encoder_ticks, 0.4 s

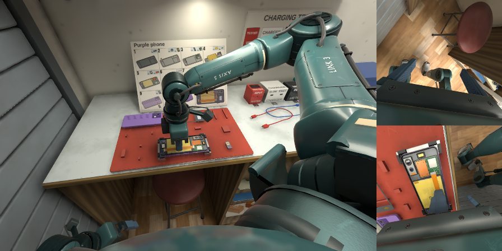R joints 116 53 -124 123 -83 72 2, 376 -221 907, -1 0 -100, -88 47 1, 0. L joints 6 24 -41 113 -147 80 -130, 325 54 689, 10 -38 -92, 4 -92 38, 110. Torso joints 354. Base. Head -37 42. Camera 96 -50 1289, 60 -45 -67, -60 -80 0
3373,2654,637,3443,1107,2863,2065,0,2114,2324,1576,3338,376,2959,571,110,354,0,0,2048,1631,2522

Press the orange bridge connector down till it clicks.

3354,2649,630,3437,1090,2848,2068,0,2116,2323,1576,3336,378,2961,571,110,354,0,0,2048,1632,2523
